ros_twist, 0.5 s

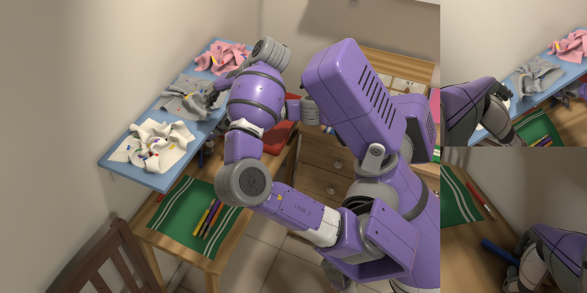R 703 -138 -2, 7 4 -100, 89 45 8, 14, tips 17 26 106, 17 67 108, 7 44 74, -10 40 66. L 485 9 449, 0 0 -100, -100 0 0, 96, tips 15 12 123, 21 -106 124, 4 -106 125, -13 -107 122. Base. Camera 117 732 1168, 34 -59 -73, -89 -46 -4

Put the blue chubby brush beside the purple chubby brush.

right_twist: {linear: {x: 0.000, y: -0.001, z: -0.001}, angular: {x: 0.00, y: 0.00, z: 0.00}}
right_gripper: {position: 0.007}
right_thumb: {thumb_x: 0.001, thumb_y: 0.011, thumb_z: 0.000}
right_index: {index_x: 0.000, index_y: -0.012, index_z: 0.000}
right_middle: {middle_x: 0.000, middle_y: 0.000, middle_z: 0.000}
right_ring: {ring_x: 0.000, ring_y: 0.000, ring_z: 0.000}
left_twist: {linear: {x: 0.000, y: 0.000, z: 0.000}, angular: {x: 0.00, y: 0.00, z: 0.00}}
left_gripper: {position: 0.096}
left_thumb: {thumb_x: 0.000, thumb_y: 0.000, thumb_z: 0.000}
left_index: {index_x: 0.000, index_y: 0.000, index_z: 0.000}
left_middle: {middle_x: 0.000, middle_y: 0.000, middle_z: 0.000}
left_ring: {ring_x: 0.000, ring_y: 0.000, ring_z: 0.000}
cmd_vel: {linear: {x: 0.000, y: 0.000}, angular: {z: 0.000}}
